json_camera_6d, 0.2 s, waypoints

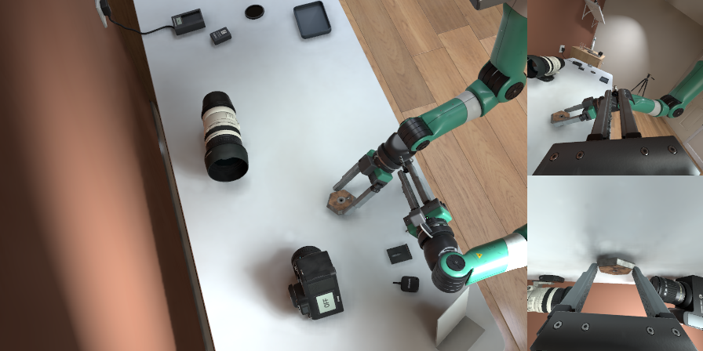R 193 56 1832, -61 62 50, 25 75 -62, 65. L 298 -4 1571, -22 -77 60, 75 -53 -39, 12. Base. Camera 1562, -15 -57 -81
{"right": {"position": [0.193, 0.056, 1.832], "rotation": [0.754, 0.255, 0.605, 0.245, 0.746, -0.620], "gripper": 0.065}, "left": {"position": [0.298, -0.004, 1.571], "rotation": [-0.619, -0.367, -0.694, 0.753, -0.527, -0.393], "gripper": 0.012}, "base": [0.000, 0.000, 0.000]}

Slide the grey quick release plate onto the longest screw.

{"right": {"position": [0.205, 0.013, 1.779], "rotation": [0.729, 0.495, 0.473, 0.150, 0.558, -0.816], "gripper": 0.055}, "left": {"position": [0.298, -0.004, 1.571], "rotation": [-0.621, -0.367, -0.693, 0.752, -0.529, -0.393], "gripper": 0.000}, "base": [0.000, 0.000, 0.000]}
